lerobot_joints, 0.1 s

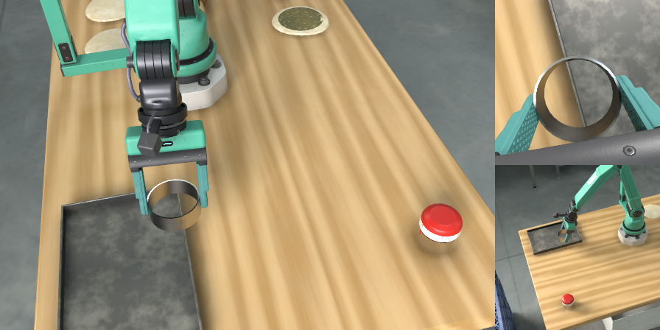R joints 10 12 129 19 -7, 404 -68 972, 33 -6 -94, -6 -100 4, 79. Camera 959 -53 1595, -69 13 -71, 22 98 -4
{"j1.pos": 9.6, "j2.pos": 12.2, "j3.pos": 129.1, "j4.pos": 18.9, "j5.pos": -6.6, "grip.pos": 72}

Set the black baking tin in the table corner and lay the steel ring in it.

{"j1.pos": 16.2, "j2.pos": 19.8, "j3.pos": 122.1, "j4.pos": 17.8, "j5.pos": -6.8, "grip.pos": 63}
